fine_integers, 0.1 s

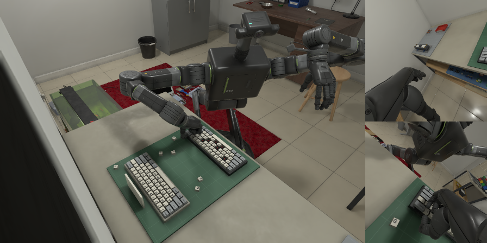R 387 -286 41, 0 0 -100, -56 83 0, 9, tips 17 30 106, 18 65 108, 6 44 75, -9 40 66, -21 39 59. L 458 171 244, 0 0 -100, -100 0 0, 96, tips 15 12 123, 21 -106 124, 4 -106 125, -13 -107 122, -28 -104 102. Base. Camera 1112 -401 754, -75 9 -65, 13 99 -2
38684,-28560,4126,-9239,30023,49,927,1725,2980,10633,1767,6464,10802,622,4350,7452,-945,3985,6599,-2134,3938,5920,45778,17130,24399,-22212,22178,-48,9600,1508,1200,12309,2109,-10566,12423,399,-10621,12529,-1253,-10690,12154,-2814,-10438,10221,0,0,0

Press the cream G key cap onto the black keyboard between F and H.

37341,-33547,3827,-10024,29780,39,876,1724,3014,10626,1781,6405,10796,618,4353,7464,-950,3984,6611,-2118,3939,5926,45800,17157,24319,-22214,22169,-42,9600,1508,1199,12309,2109,-10566,12423,399,-10621,12530,-1253,-10690,12154,-2814,-10438,10221,5,-9,0
